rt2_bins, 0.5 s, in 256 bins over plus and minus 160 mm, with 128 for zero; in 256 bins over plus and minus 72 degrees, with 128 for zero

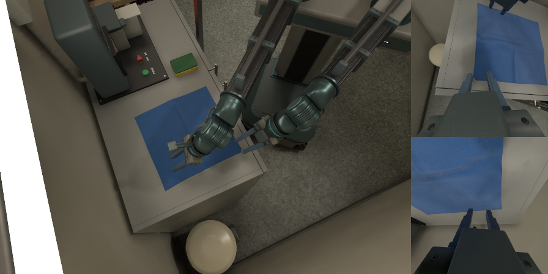R 821 -357 54, 29 -48 -83, 86 50 0, 31. L 690 -172 54, 28 -49 -83, -55 -79 28, 32. Camera 969 -174 826, -32 -15 -94, -36 93 -2

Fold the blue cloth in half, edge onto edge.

0 176 129 122 132 131 153 156 130 130 123 150 113 109 152
